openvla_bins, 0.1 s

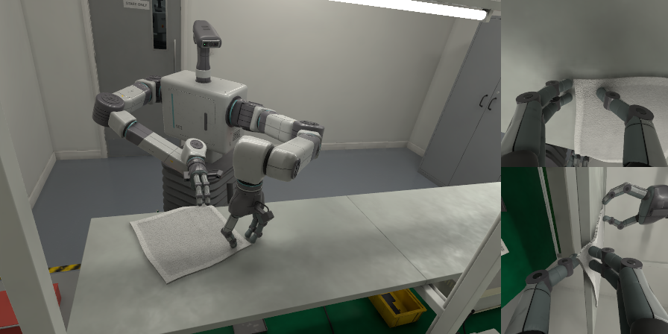R -142 111 928, 24 70 -67, 18 -71 -68, 11, tips 0 -14 145, 12 14 147, -12 14 147. L -20 180 781, -11 87 48, -80 21 -57, 35, tips 0 26 146, 12 -25 147, -12 -26 147. Camera 1700, 11 -87 -48

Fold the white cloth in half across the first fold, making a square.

128 128 128 128 128 128 3 128 129 128 128 127 128 128 127 128 128 128 128 128 128 128 71 128 128 128 128 128 128 128 128 128
